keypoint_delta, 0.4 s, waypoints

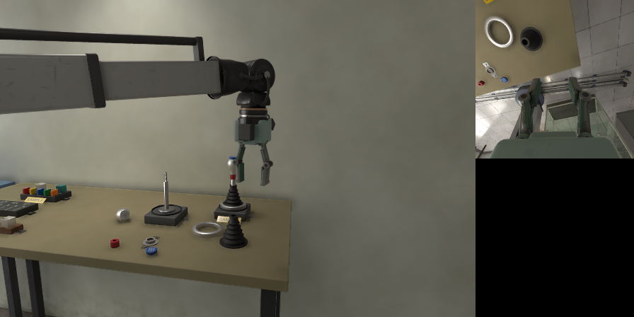R 36 163 662, 0 100 0, 89 0 -45, 51. Camera 368, 0 18 98, 100 -1 0

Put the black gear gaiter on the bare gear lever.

R457588587501499503498499499
